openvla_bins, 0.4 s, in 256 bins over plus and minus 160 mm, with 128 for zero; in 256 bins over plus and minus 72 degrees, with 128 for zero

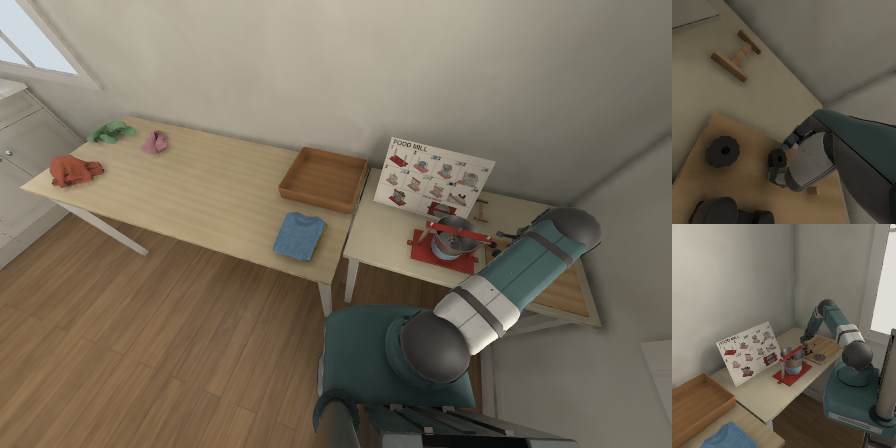R 745 96 944, 13 64 75, 67 -62 41, 13, tips 14 27 124, 16 66 125, 6 44 68. Base. Head 2 56. Camera 863, 0 -55 -83

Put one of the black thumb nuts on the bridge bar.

121 107 99 128 128 128 0 128 125 129 127 131 129 128 128 126 128 128 128 128 128
